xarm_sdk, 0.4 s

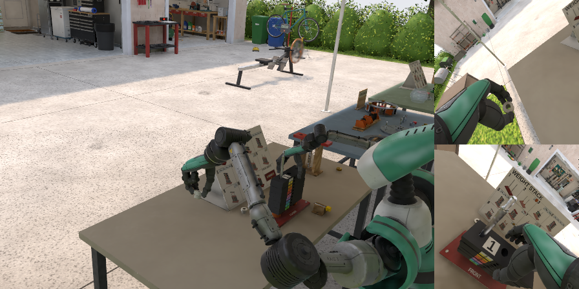R 561 -290 192, -2 2 -100, 100 6 -2, 75, tips 15 1 125, 21 92 126, 4 92 125, -13 92 122, -28 96 107. L 537 341 363, 0 0 -100, -100 0 0, 20, tips 14 -30 124, 24 -64 126, 6 -66 125, -10 -43 56, -22 -42 51. Base. Camera -92 1128 907, 55 -75 -37, -79 -61 5
right.set_servo_cartesian([561.3, -289.5, 192.1, -179.0, -1.1, 93.4])
right.set_gripper_position(667)
right.move_thumb(15.1, 1.5, 124.6)
right.move_index(20.9, 91.8, 126.0)
right.move_middle(4.0, 91.8, 125.4)
right.move_ring(-12.9, 92.1, 121.6)
right.move_little(-28.1, 96.2, 106.5)
left.set_servo_cartesian([537.2, 341.3, 363.2, -179.8, 0.0, -90.1])
left.set_gripper_position(177)
left.move_thumb(14.1, -29.8, 123.8)
left.move_index(23.6, -64.2, 126.0)
left.move_middle(5.8, -65.6, 124.6)
left.move_ring(-9.9, -43.1, 55.8)
left.move_little(-21.8, -42.0, 51.0)
base.move(0.0, 0.0, 0.0)

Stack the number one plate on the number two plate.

right.set_servo_cartesian([536.1, -283.9, 266.6, -178.9, -1.1, 102.1])
right.set_gripper_position(678)
right.move_thumb(15.2, 0.8, 124.6)
right.move_index(20.9, 92.5, 126.0)
right.move_middle(4.0, 92.5, 125.4)
right.move_ring(-12.9, 92.7, 121.6)
right.move_little(-27.9, 93.9, 107.5)
left.set_servo_cartesian([537.0, 341.2, 363.3, -179.8, 0.0, -90.1])
left.set_gripper_position(48)
left.move_thumb(14.4, -39.5, 121.1)
left.move_index(22.9, -60.1, 125.1)
left.move_middle(6.1, -59.5, 122.5)
left.move_ring(-10.0, -43.4, 55.6)
left.move_little(-21.2, -41.3, 51.6)
base.move(0.0, 0.1, 0.0)
